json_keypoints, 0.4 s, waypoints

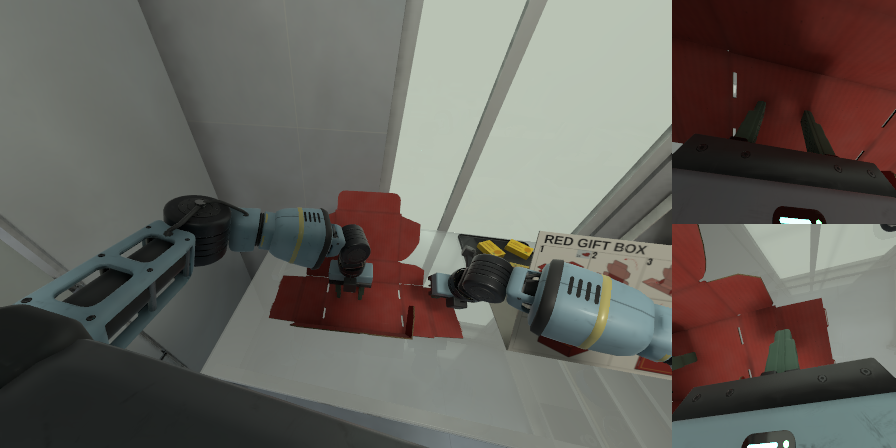R 520 -163 48, 38 17 -91, 14 -98 -13, 0. L 482 71 15, 1 0 -100, 13 -99 0, 51. Base. Head 14 40. Camera 116 21 595, 74 18 -65, 24 -97 0
{"right": {"points": [473.8, -183.7, 156.8, 518.2, -153.3, 49.1, 520.9, -172.9, 46.5]}, "left": {"points": [481.4, 71.5, 134.7, 486.6, 36.4, 14.8, 477.4, 106.5, 14.7]}, "base": [0.0, 0.0, 0.000], "head": [0.245, 0.705]}

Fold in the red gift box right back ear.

{"right": {"points": [548.7, -173.3, 134.1, 595.9, -146.1, 26.7, 598.6, -165.9, 24.8]}, "left": {"points": [480.0, 73.2, 116.7, 483.8, 37.6, -3.2, 475.4, 108.3, -3.4]}, "head": [0.247, 0.705]}
